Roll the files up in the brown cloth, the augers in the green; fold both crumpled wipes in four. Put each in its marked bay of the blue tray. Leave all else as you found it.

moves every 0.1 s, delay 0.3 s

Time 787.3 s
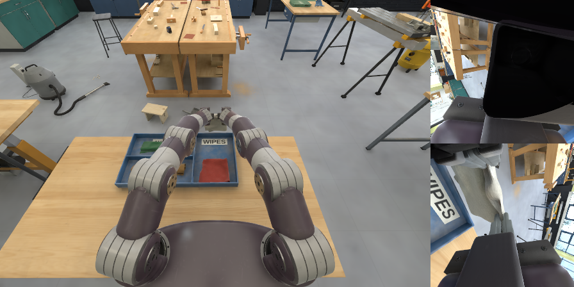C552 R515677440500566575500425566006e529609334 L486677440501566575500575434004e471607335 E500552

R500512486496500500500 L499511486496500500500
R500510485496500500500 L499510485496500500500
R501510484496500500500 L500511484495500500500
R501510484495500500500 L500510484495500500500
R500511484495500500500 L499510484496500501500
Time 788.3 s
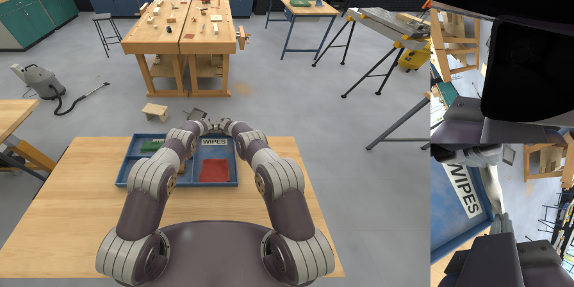C552 R515691428500575566500434575006e529610332 L486691428501575566499566425004e472609333 E500552

R501509484496500500500 L500509483496500500500
R501509484497500500500 L500509483496500500500
R500509484497500500500 L500509484497500500500
R500509484497500500500 L499509484497500501500
R501510484 L499509484
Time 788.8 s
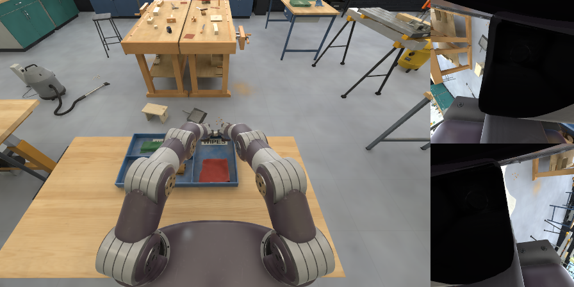C552 R515696420501580561501439580006e528608331 L486696420501580561499561420004e472607332 E500552

R501509485498500500500 L500510484498499500500
R500509485 L500509485
R500507487499500500500 L499507487499500500500
R500504491499500500500 L499504491499500500500
R500502494
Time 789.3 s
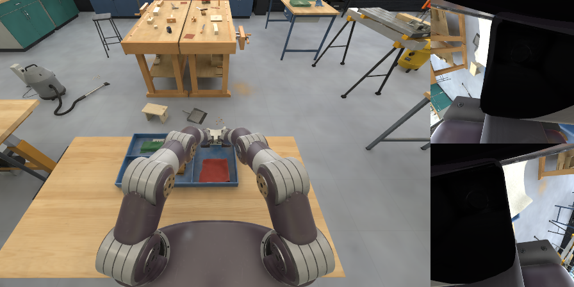C552 R515702412500582557501443582006e528609328 L486702412500582557500557418004e472607330 E500552

L500501497
hold
hold
hold
hold
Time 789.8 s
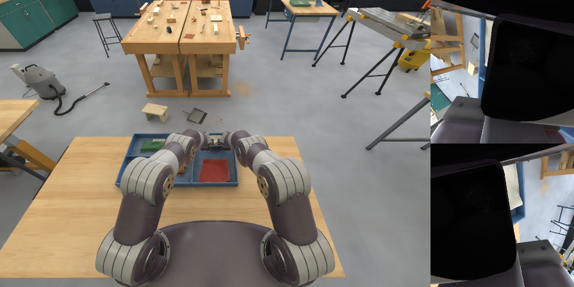C552 R515704409500583556501444583006e528610327 L486704409501583556500556417004e472608328 E500552

L499499499
R501500498 L499500498
R501502496 L499502496
R500504494 L500504494
R500506491 L500506492
R500507490 L499507490
R500508490 L499507490
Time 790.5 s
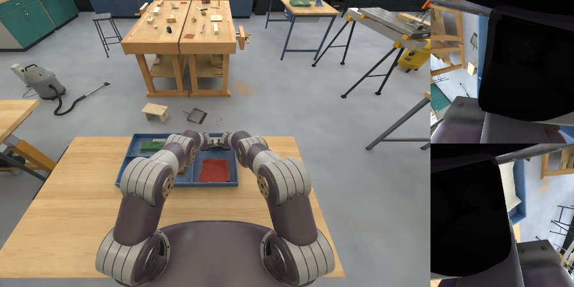C552 R515705408500583556501444583006e528610326 L486705409501583556500556417004e472609328 E500552

R501509490 L499508490
R501508490 L500509490
R501508490 L500508490
R500508491 L499508490
R500508491 L499508491
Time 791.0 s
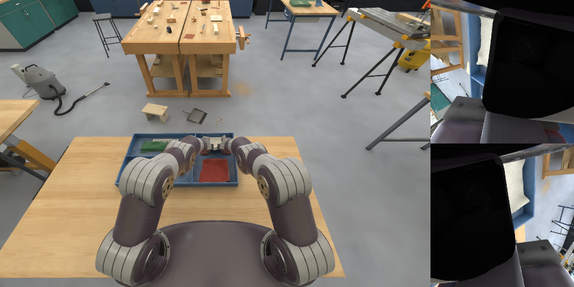C552 R515710404500583556501444583006e529614323 L486710404501583556500556417004e472612324 E500552

R501508490 L500508491
R501508491 L500508492
R501506493 L499506493
R500503496 L499503495
R500501498
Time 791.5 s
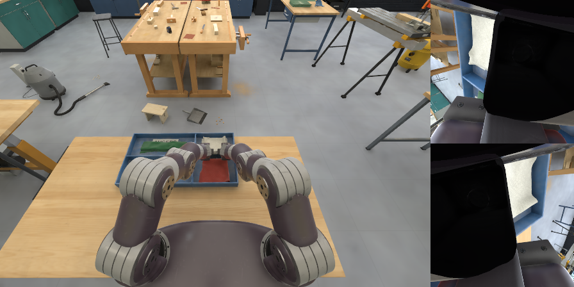C552 R515714399500583556501444583006e529618319 L486715400501583556500556417004e471617320 E500552

hold
hold
hold
R501498499500500500518 L500500499500500500520
hold
R500499499 L500499499
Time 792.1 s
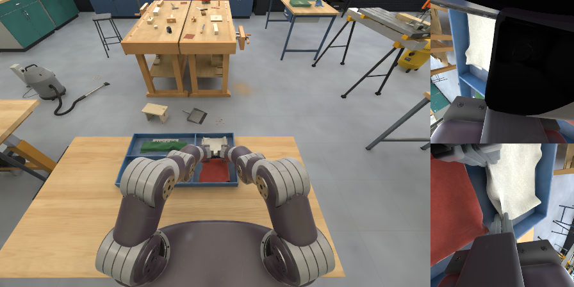C552 R515716398500583556501444583006e529620318 L486716399501583556500556417004e471619319 E500552

hold
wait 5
L500498499
hold
L500499499
hold
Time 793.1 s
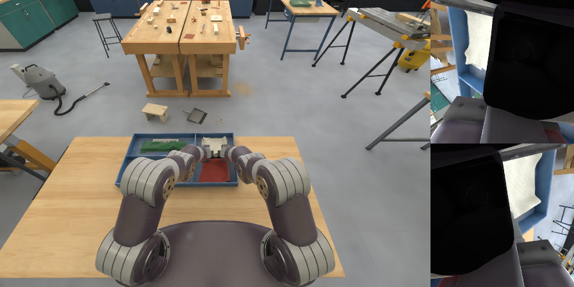C552 R515716398500583556501444583024e529620318 L486716399501583556500556417024e471619319 E500552

R500498498
R500496496 L500496496
R500494493499500500500 L500493493499500500500
R500490490498500500500 L500490490498500500500
R500487488497500500500 L500487488498500500500
R500485488497500500500 L500485488497500500500
